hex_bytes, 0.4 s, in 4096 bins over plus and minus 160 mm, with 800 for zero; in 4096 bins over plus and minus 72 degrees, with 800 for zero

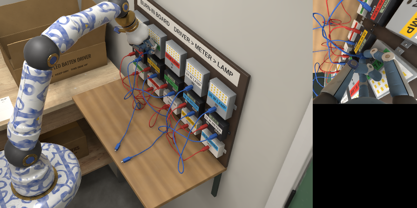R -14 788 1145, 42 87 26, 75 -49 44, 17, tips 0 27 100, 12 -1 142, -11 -1 141. Base. Camera 1053, 1 68 73, 100 -2 0

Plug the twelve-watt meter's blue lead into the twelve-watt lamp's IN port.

8048007FD8037FC7F4DB780080080090A7FD83B6FA81083C800800800
